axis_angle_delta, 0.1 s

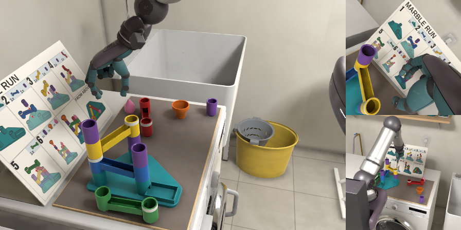R 667 -23 1084, 0 0 -100, 98 21 0, 46, tips 15 16 124, 23 77 125, 6 77 126, -10 41 65, -21 40 58. Base. Camera 376 647 1505, 16 -81 -57, -98 -18 -2

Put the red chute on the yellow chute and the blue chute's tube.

position: -1.3 -7.1 -2.4; rotation: 0.00 0.04 1.00 1.5; gripper: 4.6; thumb: 0.0 0.0 0.0; index: 0.0 0.0 0.0; middle: 0.0 0.0 0.0; ring: 0.0 0.0 0.1; little: 0.0 0.0 0.2
base: 0.0 0.0 0.0
